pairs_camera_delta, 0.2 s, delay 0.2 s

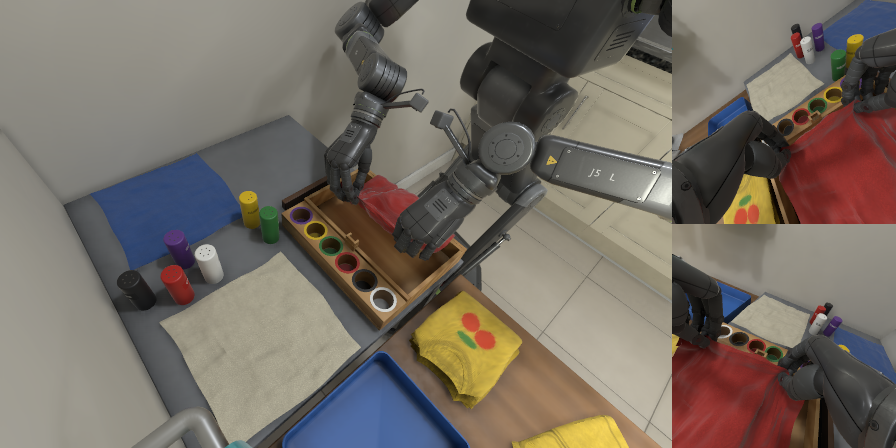R 39 -58 686, 12 82 56, -75 44 -49, 0, tips 14 50 121, 23 57 125, 4 58 125, -13 52 122, -28 54 109. L 129 23 621, -8 46 89, 81 -49 32, 0, tips 15 -47 121, 17 -59 126, 4 -53 124, -12 -51 122, -28 -53 109. Base. Camera 608, 8 -62 -78

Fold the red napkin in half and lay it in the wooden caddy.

R: position x=-22 y=+21 z=+0 rotation rx=-0.9 ry=-1.3 rz=+1.2 thumb thumb_x=+4 thumb_y=+20 thumb_z=-12 index index_x=-3 index_y=-18 index_z=-8 middle middle_x=+1 middle_y=-9 middle_z=-4 ring ring_x=+0 ring_y=+0 ring_z=+0 little little_x=+0 little_y=+0 little_z=+0 | L: position x=-21 y=+22 z=-1 rotation rx=-0.7 ry=-2.2 rz=+1.6 grip=+1 thumb thumb_x=+3 thumb_y=-21 thumb_z=-11 index index_x=+3 index_y=+20 index_z=-8 middle middle_x=+1 middle_y=+5 middle_z=-2 ring ring_x=+0 ring_y=-1 ring_z=+0 little little_x=+0 little_y=+0 little_z=+0 | base forward=+0 left=+0 turn_left=+0.0
